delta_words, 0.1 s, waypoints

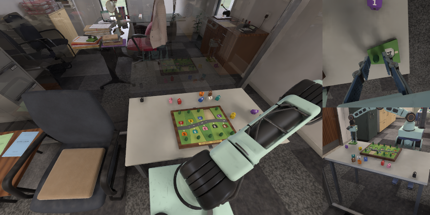R 702 638 373, -1 100 0, 98 1 21, 38. Base. Camera 1411, 0 77 64, 100 0 0

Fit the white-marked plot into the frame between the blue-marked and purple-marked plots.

R down 6 away 1 ccw 1 B500500500
